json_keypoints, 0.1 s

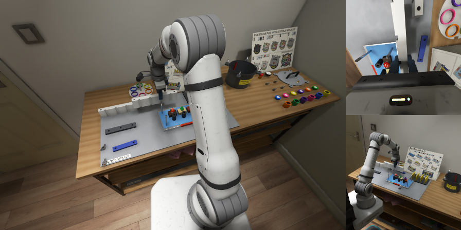R 593 156 130, 0 0 -100, 98 18 0, 22. Base. Camera 0 143 678, 63 -6 -77, -10 -99 0
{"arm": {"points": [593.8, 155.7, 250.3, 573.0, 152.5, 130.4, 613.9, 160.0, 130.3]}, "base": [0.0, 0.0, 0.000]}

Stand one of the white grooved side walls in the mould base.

{"arm": {"points": [591.6, 119.1, 290.0, 574.9, 116.6, 170.1, 605.8, 122.5, 169.8]}, "base": [0.1, 0.0, 0.000]}
